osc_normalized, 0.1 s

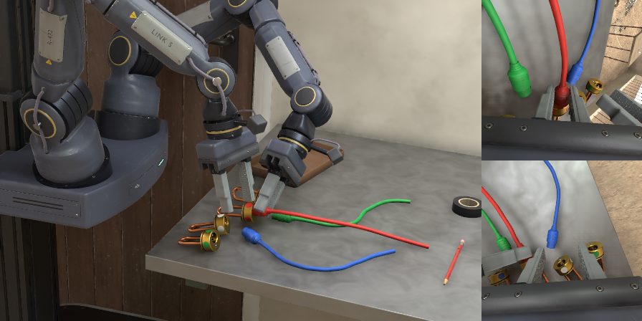R 453 -280 905, 25 -8 -97, -42 -91 -3, 49. L 485 -207 862, -23 -63 -74, -16 -72 67, 20. Camera 780 -1534 1527, -23 89 -39, 96 27 4

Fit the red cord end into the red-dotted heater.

[0.026, -0.095, -0.019, 0.062, 0.049, -0.066, 0.11, -0.006, -0.007, -0.009, 0.109, 0.024, 0.027, 1.00]
